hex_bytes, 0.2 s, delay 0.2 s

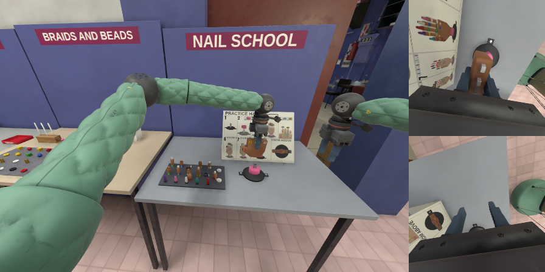R 512 340 519, 0 100 0, -11 0 -99, 53. L 261 363 643, 0 100 -1, -9 -1 -100, 28. Camera 521, 0 44 90, 100 0 0

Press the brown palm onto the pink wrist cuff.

80180180080080080185C80083580E800800801FFF
